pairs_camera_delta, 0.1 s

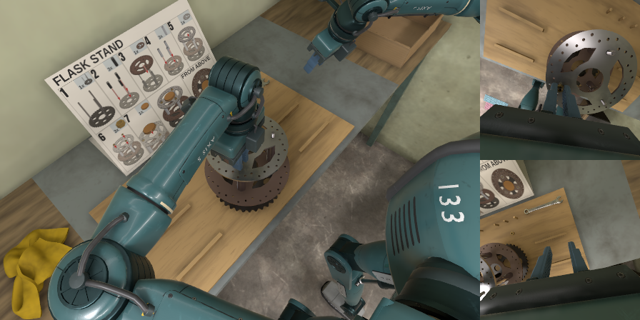R 184 -237 742, -22 26 94, 74 -58 34, 32. L 0 0 608, 4 53 84, 52 -73 44, 12. Base. Camera 724, -3 -53 -85

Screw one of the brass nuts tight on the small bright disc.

R: position x=+0 y=+0 z=+0 | L: position x=+0 y=+3 z=+5 grip=-12 | base forward=+0 left=+0 turn_left=+0.0
